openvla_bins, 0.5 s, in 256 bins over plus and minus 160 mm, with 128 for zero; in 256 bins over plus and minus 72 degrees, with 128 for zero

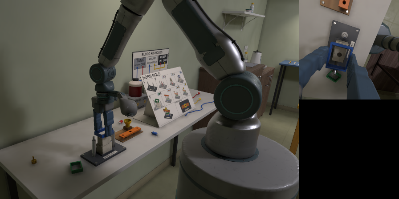R -170 136 915, 2 96 29, 79 16 -60, 48. Base. Camera 542, 5 -94 -33

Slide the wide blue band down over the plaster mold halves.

127 133 130 129 128 129 111 128 128 128
